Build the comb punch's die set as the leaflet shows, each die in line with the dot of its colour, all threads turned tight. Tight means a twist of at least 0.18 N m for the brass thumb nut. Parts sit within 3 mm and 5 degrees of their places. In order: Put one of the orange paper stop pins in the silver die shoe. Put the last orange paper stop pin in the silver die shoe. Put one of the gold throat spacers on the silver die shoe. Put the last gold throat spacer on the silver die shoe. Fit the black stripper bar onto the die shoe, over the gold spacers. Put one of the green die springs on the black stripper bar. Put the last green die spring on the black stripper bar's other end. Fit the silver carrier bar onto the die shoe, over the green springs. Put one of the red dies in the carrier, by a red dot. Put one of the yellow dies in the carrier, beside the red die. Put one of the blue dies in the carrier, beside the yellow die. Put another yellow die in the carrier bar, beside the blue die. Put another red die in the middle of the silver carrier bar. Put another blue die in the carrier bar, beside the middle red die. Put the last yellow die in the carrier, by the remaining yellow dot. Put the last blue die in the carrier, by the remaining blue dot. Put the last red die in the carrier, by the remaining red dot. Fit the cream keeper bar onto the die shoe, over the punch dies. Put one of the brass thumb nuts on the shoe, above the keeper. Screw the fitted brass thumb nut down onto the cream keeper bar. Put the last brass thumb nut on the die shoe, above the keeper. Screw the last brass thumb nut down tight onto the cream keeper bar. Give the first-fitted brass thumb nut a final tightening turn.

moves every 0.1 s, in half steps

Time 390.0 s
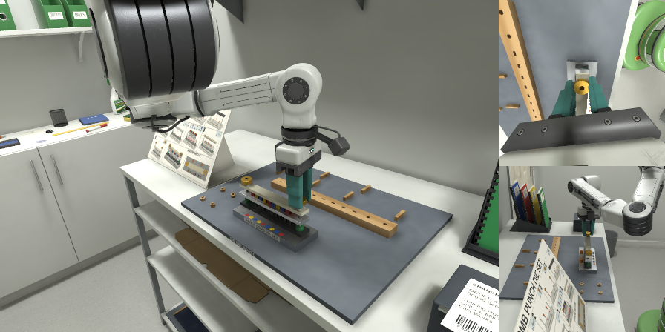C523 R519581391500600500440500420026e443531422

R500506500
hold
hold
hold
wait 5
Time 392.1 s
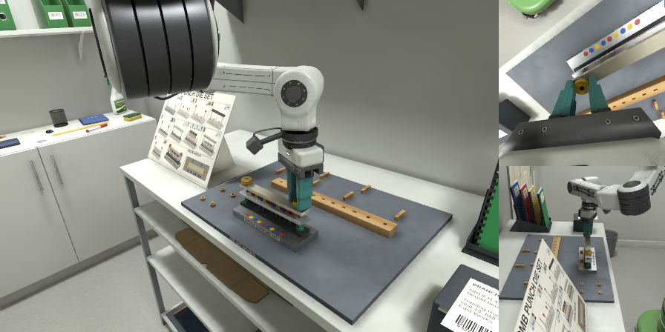C523 R519582391500600500475500597026e446513428

R500500500500608500500e500502500
R500500500500610500500e498504499
R500498500500608500500e502498501
R500498500500608500500e500500500
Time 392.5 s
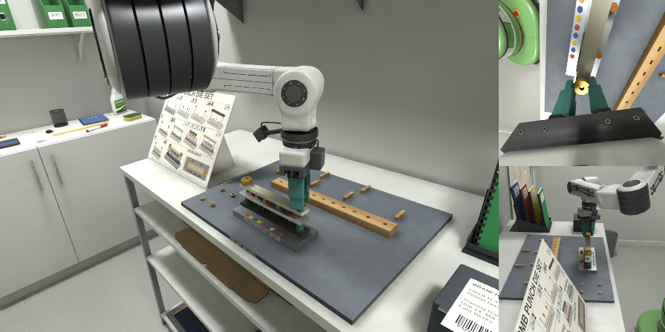C523 R519582391500600500553500585026e446513428

R500498500500608500500e500500500
R502498501500608500500e498508499
R502498501500610500500
R502498501500610500500e497502501
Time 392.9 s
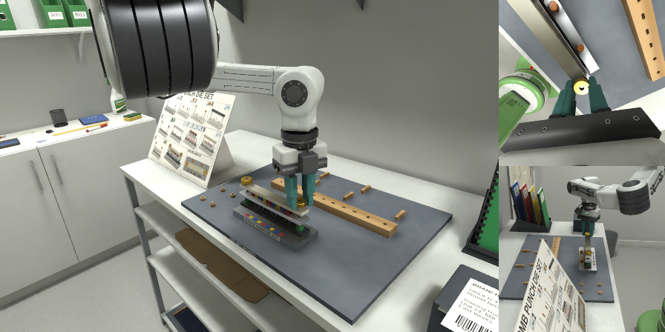C523 R519582391500600500598500520026e446513429

R502500501501608498500
R502500501501608498500e500498500
R502500501500608500500e502500501
R502500501500608500500e499498502
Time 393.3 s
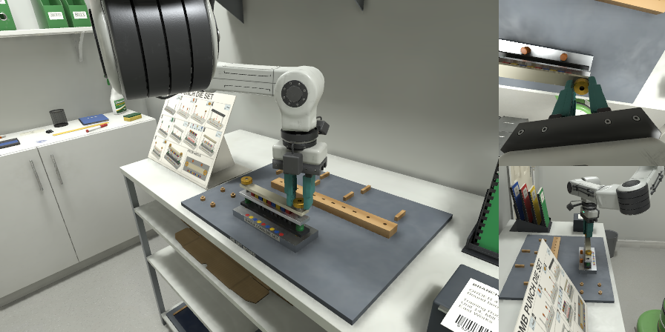C523 R519582391500600500583500444025e446513429

R500500500500608500500e500500500
R500500500500608500512e500500500
R500500500500608500500e499494502
R500500500500602500500e499494502
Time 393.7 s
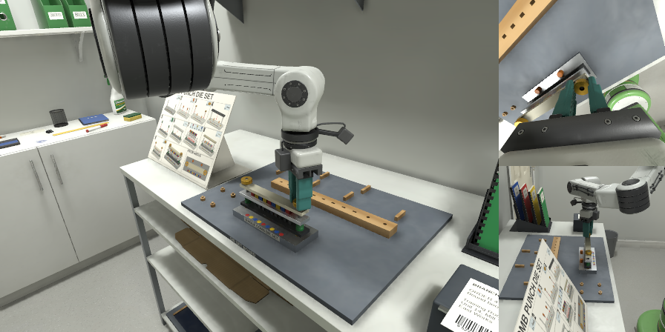C523 R519582391500600500517500401025e446512429

R500500500500564500500
R500500500500524500500
hold
R500498500
hold
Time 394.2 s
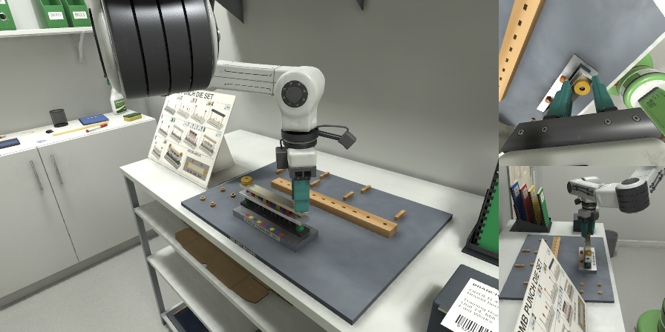C523 R519582391500600500497500400037e447511429

hold
hold
R500500500500452500500
R500500500500406500500
R498500499500390500500
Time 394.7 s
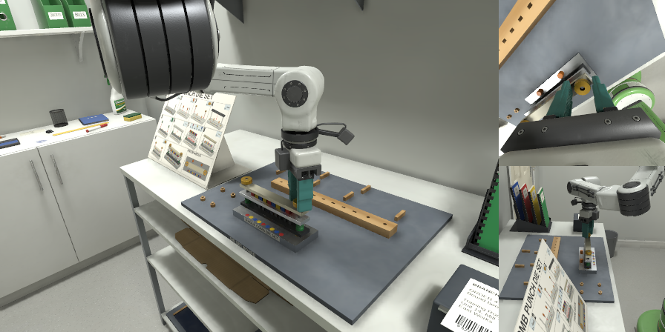C523 R519582392500600500531500405037e445515428

R498498499500388500500
R501498498500388500500e489554483
R501500498500388500500
R500500500502388501500
